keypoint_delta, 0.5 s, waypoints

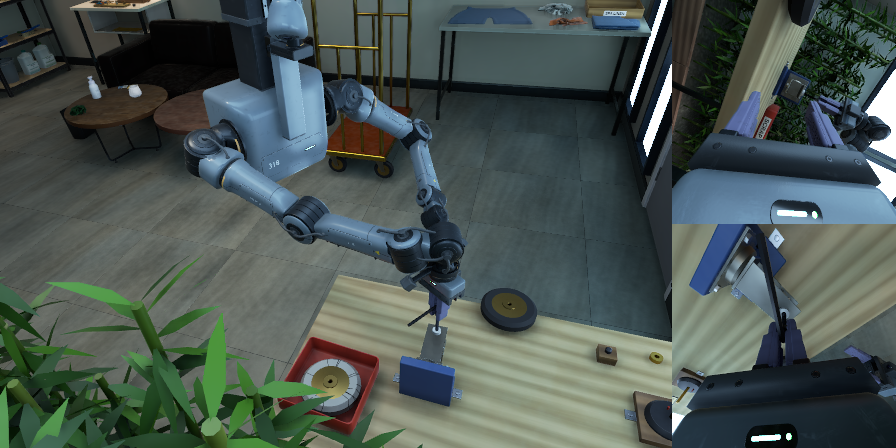R 184 846 756, 0 100 0, -58 0 82, 11. L 243 953 998, -5 21 -98, 21 -95 -22, 64. Base. Camera 1014, -4 60 80, 100 7 0

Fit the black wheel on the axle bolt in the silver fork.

R500500500494499509507499490 L645559508490453510519460480 B500500500
